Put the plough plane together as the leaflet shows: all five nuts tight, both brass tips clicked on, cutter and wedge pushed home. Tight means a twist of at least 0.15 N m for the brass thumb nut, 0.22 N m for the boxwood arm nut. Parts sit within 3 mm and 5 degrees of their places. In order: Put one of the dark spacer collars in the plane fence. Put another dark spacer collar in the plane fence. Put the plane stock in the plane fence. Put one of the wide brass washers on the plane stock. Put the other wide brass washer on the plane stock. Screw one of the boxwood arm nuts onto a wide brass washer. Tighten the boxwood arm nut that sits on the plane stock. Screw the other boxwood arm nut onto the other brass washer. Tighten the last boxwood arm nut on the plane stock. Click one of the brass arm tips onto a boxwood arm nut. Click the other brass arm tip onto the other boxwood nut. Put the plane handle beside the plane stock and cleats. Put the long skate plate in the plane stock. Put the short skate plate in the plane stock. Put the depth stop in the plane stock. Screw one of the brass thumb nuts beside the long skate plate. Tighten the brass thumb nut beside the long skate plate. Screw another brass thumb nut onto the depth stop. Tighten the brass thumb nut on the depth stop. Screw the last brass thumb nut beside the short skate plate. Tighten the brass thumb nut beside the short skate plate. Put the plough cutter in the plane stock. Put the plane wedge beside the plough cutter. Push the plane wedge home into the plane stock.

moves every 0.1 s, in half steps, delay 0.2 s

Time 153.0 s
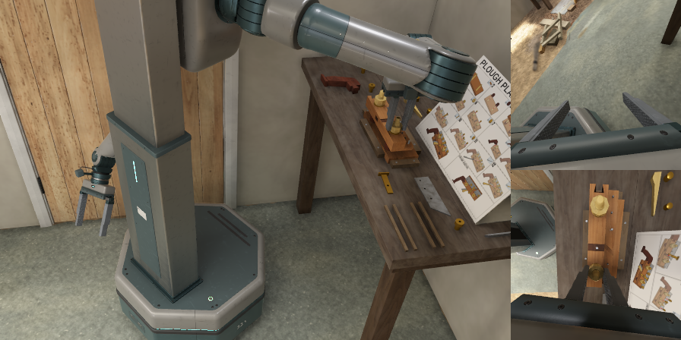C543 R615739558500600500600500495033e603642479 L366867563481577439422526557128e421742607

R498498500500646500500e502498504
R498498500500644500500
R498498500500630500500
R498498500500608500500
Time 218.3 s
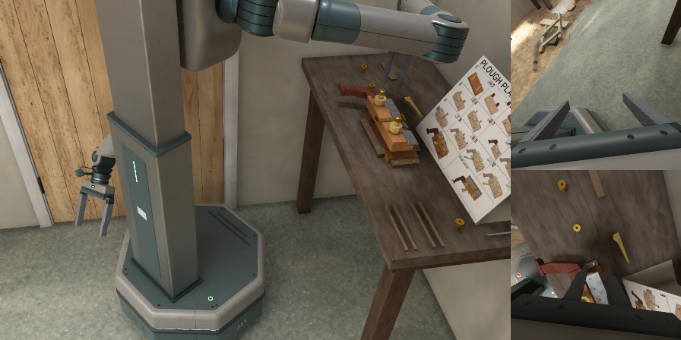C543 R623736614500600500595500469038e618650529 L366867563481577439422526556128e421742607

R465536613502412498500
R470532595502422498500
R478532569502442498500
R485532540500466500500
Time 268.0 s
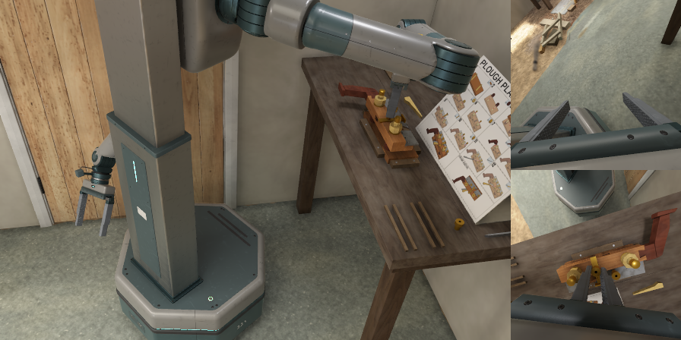C543 R613735571500600500537500593022e609644490 L366867563481577439422526556128e422742607

R498500502500644500500
R498498504500646500500
R498498504500646500500
R498498504500644500500
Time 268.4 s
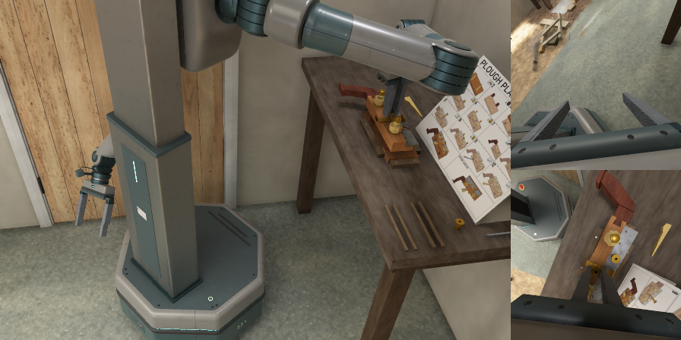C543 R613735571500600500594500535022e609645489 L366867563481577439422526557128e421742607

R498498504500644500500
R500498504500644500500e500504500
R500498504500646498500
R500498504500646498500
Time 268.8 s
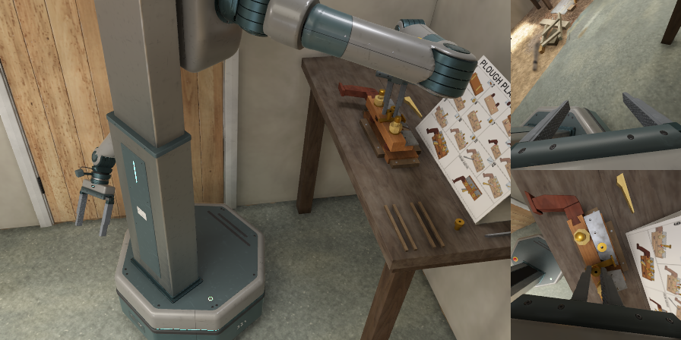C543 R613735571500600500589500454022e608647489 L366867563481577439422526557128e421742607

R500498502500646498500e500502500
R500498502500644498500
R500498502500644498500
R500498502500644498500
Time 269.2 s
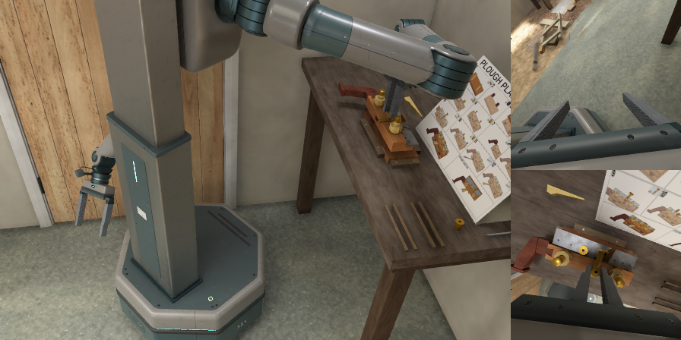C543 R613735571500600500525500403022e608647489 L366867563481577439422526557128e421742607

R500498500500646498500e500502502
R500498500500646498500
R500498500498642500500
R500498498498618500500
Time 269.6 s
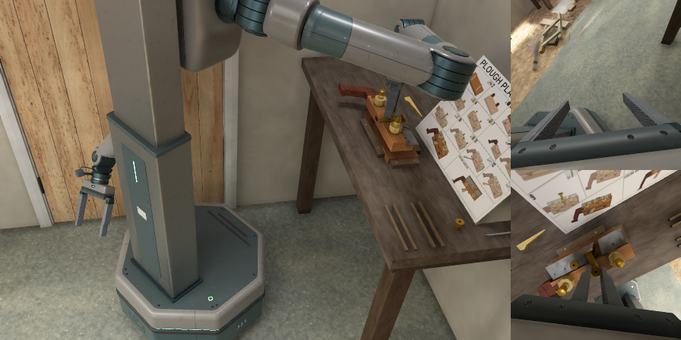C543 R613736571500600500445500417022e608648489 L366867563481577439422526556128e422742607

R500498498498588500500
R500498498498552500500
R498498498498526500500
hold
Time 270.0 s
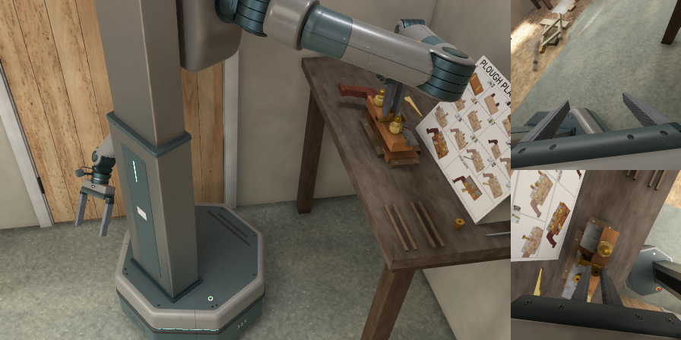C543 R613736572500600500406500467022e608649489 L366867563481577439422526556128e422742607

hold
hold
hold
R498498498498500500510
R498498498498498500507
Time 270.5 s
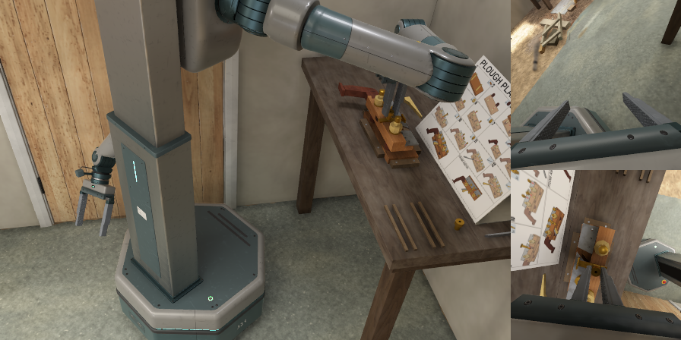C543 R613736572500600500403500474022e608649489 L366867563481577439422526557128e422742607

hold
R498498500500498500500
R498498500500474500500
R498498500500432500500
